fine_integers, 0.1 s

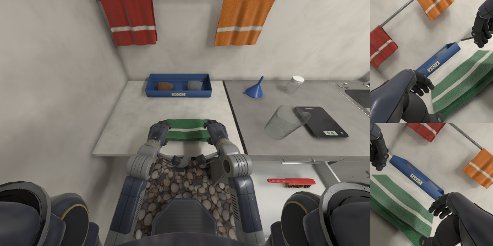R 433 -109 336, 49 9 -87, 86 15 50, 52, tips 15 13 125, 21 80 125, 4 80 125, -12 81 121, -28 83 109. L 428 85 336, 49 -9 -87, -86 15 -49, 52, tips 15 -13 124, 21 -81 126, 4 -81 125, -13 -80 122, -28 -83 109. Base. Head 0 52. Camera 106 0 838, 62 0 -79, 0 -100 0
43298,-10946,33623,17726,21104,5662,5198,1524,1335,12463,2091,8034,12538,410,8031,12514,-1242,8053,12131,-2784,8278,10919,42841,8500,33650,-17718,21093,-5584,5237,1485,-1324,12445,2098,-8057,12558,379,-8066,12497,-1273,-8034,12186,-2760,-8311,10941,0,0,0,6,9058

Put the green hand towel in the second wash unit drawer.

42771,-10948,33465,17935,21370,5242,5192,1538,1275,12487,2084,8122,12572,419,8053,12555,-1239,8063,12130,-2774,8284,10916,42302,8510,33417,-17936,21356,-5173,5255,1483,-1308,12446,2068,-8088,12549,388,-8102,12489,-1278,-8039,12182,-2754,-8329,10938,2,-2,0,10,9058
